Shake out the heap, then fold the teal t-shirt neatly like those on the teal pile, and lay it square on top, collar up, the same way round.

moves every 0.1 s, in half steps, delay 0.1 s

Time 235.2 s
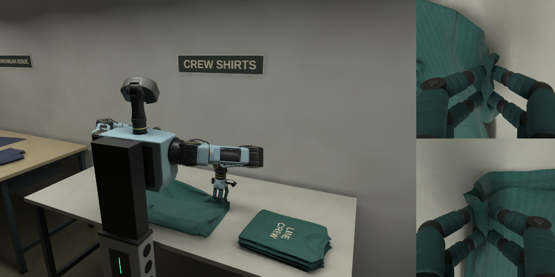C517 R514700619500600500453500412001t518489629i519506627m481508628r481492628e547614557 L420678687500600500559500580000t518511628i519494627m481492628r481508628e351606659

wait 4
R501500497
hold
hold
hold
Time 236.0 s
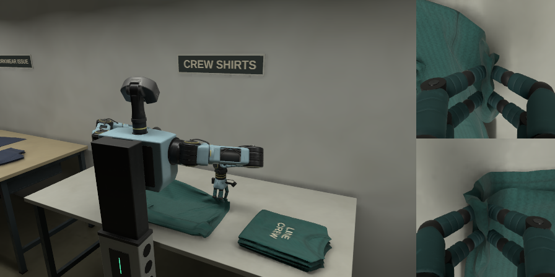C517 R514700619500600500453500412001t518489629i519506627m481508628r481492628e547614556 L420678687499600500559501580000t518511628i519494627m481492628r481508628e351606659

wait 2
R501498502 B499500500
R502498504 B498500500
R502498508 B496500500
R503498510 B494500500
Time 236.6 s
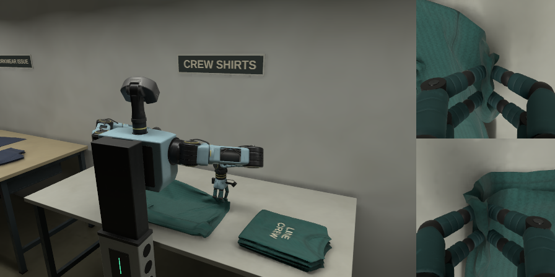C517 R515700619500600500453500412001t518489629i519506627m481508628r481492628e547614556 L420678687499600499559501580000t518511628i519494627m481492628r481508628e351606658

R506498513 B492500500
R508498516 B491500500
R510500520 B490500500
R509500524 B488500500
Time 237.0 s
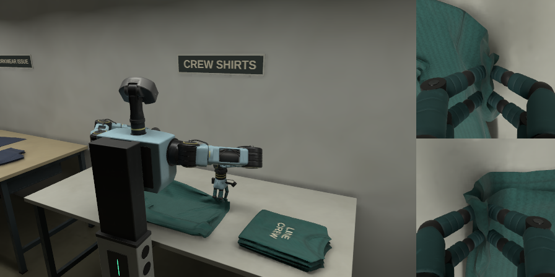C517 R514700618500600500453500412001t518489629i519506627m481508628r481492628e545614555 L419678684499600500559501580000t518511628i519494627m481492628r481508628e350606656

R511500528 B487500499
R512498530 B486500499
R515498531 B485500500
R516498532 B484500500
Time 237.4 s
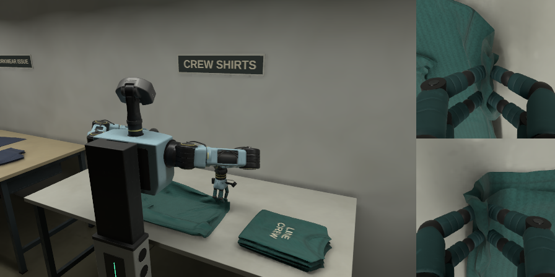C517 R514700618500600500453500412001t518489629i519506627m481508628r481492628e542615553 L417678679499600500560501580000t518511628i519494627m481492628r481508628e348606651

R516498532 B484500500
R515498535 B483500500
R516498537 B483500500
R516498537 B483500499
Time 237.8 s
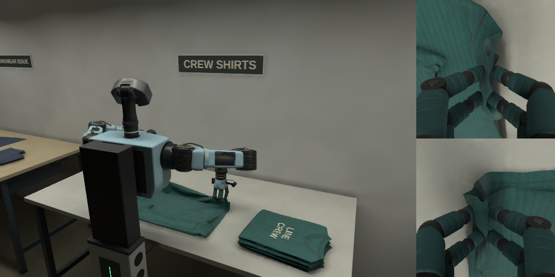C517 R514700618500600500453500412001t518489629i519506627m481508628r481492628e538616551 L414678673499600500560501580000t518511628i519494627m481492628r481508628e345606645

R515498535 B484500499
R515500535e488496535 B484500500
R517500534e488498530 B484500500
R516498532 B484500500
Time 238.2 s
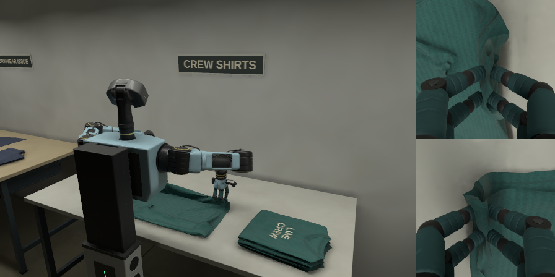C517 R514700618500600500453500412001t518489629i519506627m481508628r481492628e533616550 L411678666499600500560501580000t518511628i519494627m481492628r481508628e342606638

R514498529 B485500499
R513498527 B487500500
R511498528 B488500500
R510500526 B489500500
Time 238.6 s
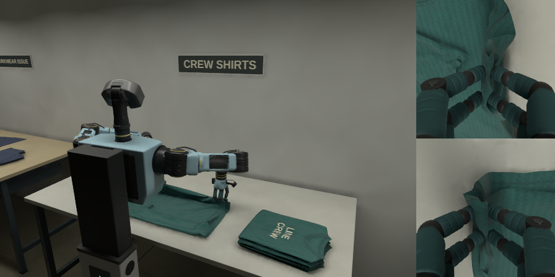C517 R515700618500600500453500412001t518489629i519506627m481508628r481492628e529616548 L409678661499600500560501580000t518511628i519494627m481492628r481508628e340606633

R508498521 B490500499
R508498516 B492500500
R506498513 B493500500
R505500511 B495500500
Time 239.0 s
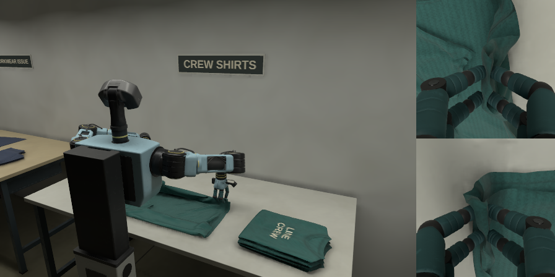C517 R515700618500600500453500412001t518489629i519506627m481508628r481492628e525617548 L407678657499600500560501580000t518511628i519494627m481492628r481508628e338606629

B497500500
R501498502
hold
hold
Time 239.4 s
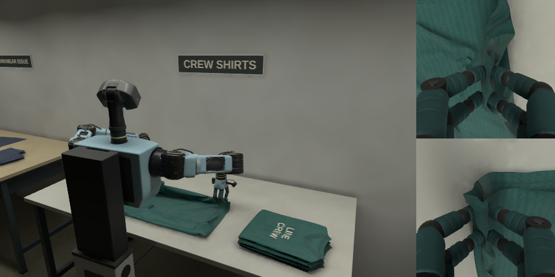C517 R515700619500600500453500412001t518489629i519506627m481508628r481492628e524617547 L407678655499600500560501580000t518511628i519494627m481492628r481508628e338606627

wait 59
Lt501480490
hold
hold
R497498495504500498500 L497500495502498499500i500528481
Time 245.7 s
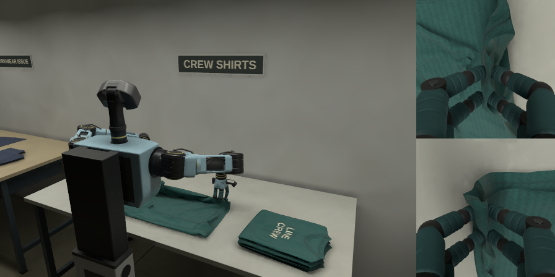C517 R515700619500600500453500412001t518489629i519506627m481508628r481492628e524617547 L407678656499600500560501580000t518511628i519494627m481492628r481508628e338606627

R496496491505500497500 L495500489504494498500
R493496486511500495500 L490502483507490497500
R493494481514500493500 L487504477508486494500t500480489
R489494477518500491500 L485508474510484493500
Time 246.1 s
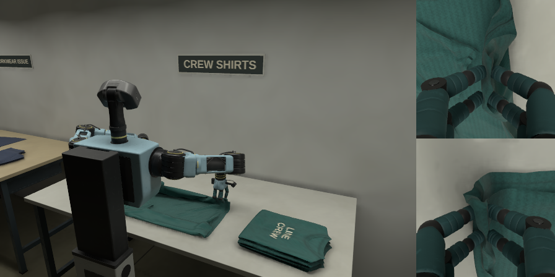C517 R514700617502600504453505412001t518489629i519506627m481508628r481492628e525617545 L406678654501600502557498582000t518511628i519494627m481492628r481508628e336606627

R488494475521500492500 L483510470509482491500m500530479
R488496475521500492500 L483512468512480492500
R488498475521500492500 L481514469512478492500
R489498477520500490500 L483518470512478492500
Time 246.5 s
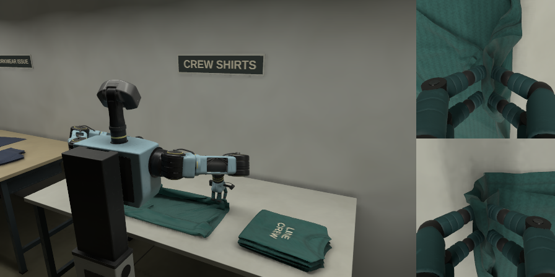C517 R513699614507598516453518413001t518489629i519506627m481508628r481491628e529616538 L403680649505599509547490588000t518511628i519495627m481492628r481508628e330606625

R489498477522500490500 L483520470512480492500
R489500477522500490500 L484520472511480490500
R489502477522500491500 L482520471511480490500
R487504477522500491500 L483524473511482490500
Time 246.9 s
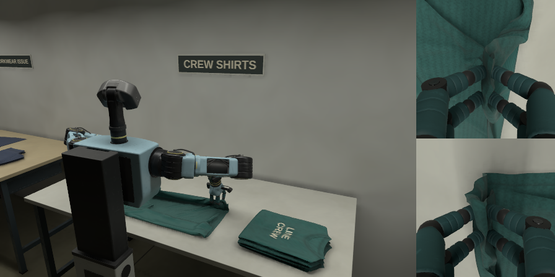C517 R511699611513595527455530416001t518489629i519506627m481508628r481491628e531616531 L401683645508598516536482591000t518511628i519495627m481493628r481509628e324608622

R488504479522500490500r500531479 L483526473513482489500r500469479
R490506480522500490500t500522488 L483530475513484489500
R490508480522500490500 L485532474512484488500
R490508480522500490500 L485536474512484488500
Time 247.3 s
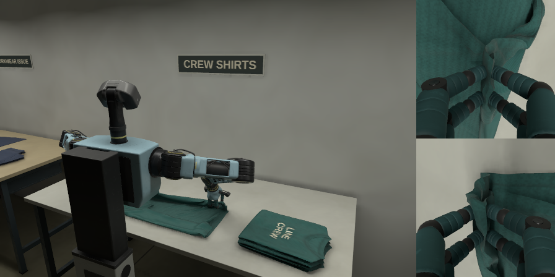C517 R510700607519589541457545422001t518488629i519506627m481507628r481491629e532617525 L398688641512596526524472593000t518511628i519495627m481493628r481509628e320610619

R490510483520500490500 L485538474512484488500
R490510485520500490500 L486536476511484490500
R491510486519498493500 L488532479509486491500
R495508489515498495500 L490526485507490492500
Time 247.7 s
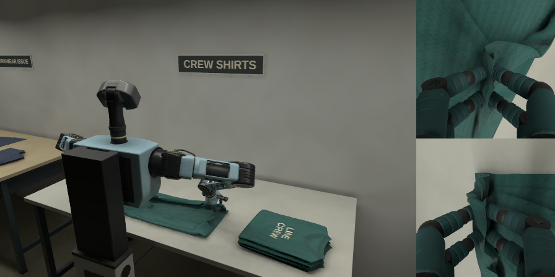C517 R508701605524583551460556428001t518488629i519506627m481507628r481491629e532619521 L396695637515593533513465593000t518511628i519495627m481493628r481509628e317614616

R496506491510500497500 L494520487506492495500
R497502495505500497500
hold
Lt501479489
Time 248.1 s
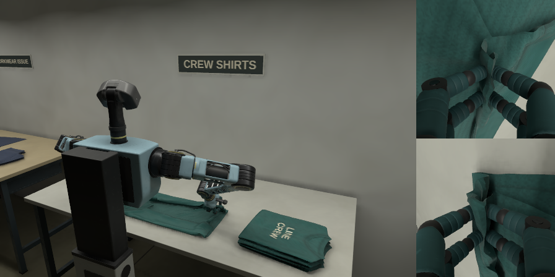C517 R507702604525579556461561431001t518488629i519505627m481507628r481491629e532621519 L395698635517591537507461592000t518511628i519495627m481493628r481509628e316616615

hold
hold
hold
Lm500530479
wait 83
Rt500519490i500478486m500476484r500527483 Lt500483491i500523485m500525484r500474483
Rt500506497i500494497m500492496r500510495 Lt500495498i500506497m500509496r500490495
Rt500494501i500511503m500509502r500493501 Lt500507502i500489503m500491502r500507502
Rt500491502i500515504m500514503r500488502 Lt501510503i500484504m500486503r500512503
Rt500490502i500517504m500516503r500487502 Lt501511503i500483504m500485503r500514503
Rt500494502i500510503m500510503r500491502 Lt500506501i500490502m500490502r500510501
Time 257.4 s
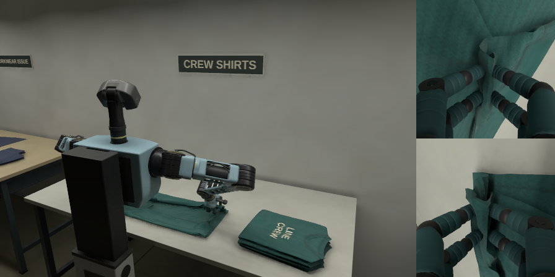C517 R507702604525579556462561431012t518484630i519512629m481512629r481487629e532621518 L395698635516591537507462592012t518516630i519488629m481487629r481513630e316616615

Rt500498500i500504501m500503501r500497501 Lt500502500i500496501m500496501r500504500
Lt500499500m500499500
Rt500501500i500499500 Lt500499500i500501500m500501500r500499500
hold
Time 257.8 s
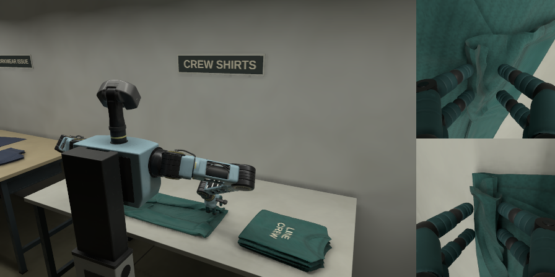C517 R507702604525579556462561431026t518479631i519521631m481521631r481479631e532621518 L395698635516591537507462592026t519521631i519479631m481479631r481521631e316616615

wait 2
R499500498498500501500 L496500497498502501500
R499500498495500503500 L496502497495502503500
R499498498489500505500 L495502494491502504500e505490506
R498498496484500508500 L494502492487502506500
R497498495480500510500 L493502490482502509500
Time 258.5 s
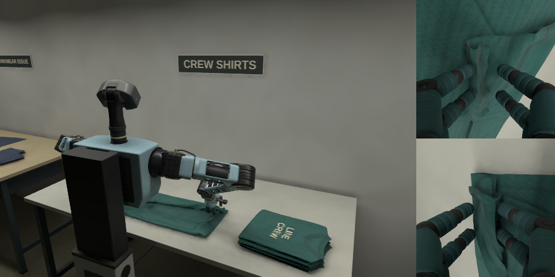C517 R507702603524581554461559429025t518479631i519521631m481521631r481479631e532620519 L394699635516593534509464593026t519521631i519479631m481479631r481521631e316616615

R497498493477500511500 L492504488480504510500
R493498490475500512500 L490504485478504510500
R493498490475500512500 L491502482478504510500
R494498487474500510500 L490502480477504511500
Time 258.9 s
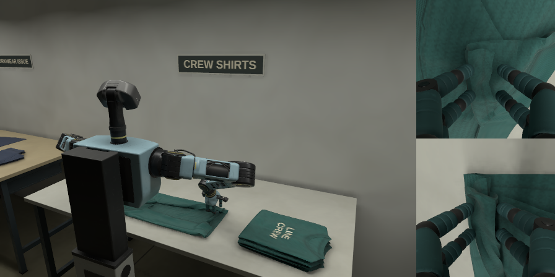C517 R507703602519588543457546422025t518479631i519521631m481521631r481479631e532619521 L393699633511597523512475596026t519521631i519479631m481479631r481521631e317614617

R494498487474500510500e500482527 L490502480477504513500
R494498487475500512500e499486525 L490502478477504511500
R494498487475500512500 L490502478477504511500
R492498484473500513500 L491502476478504510500
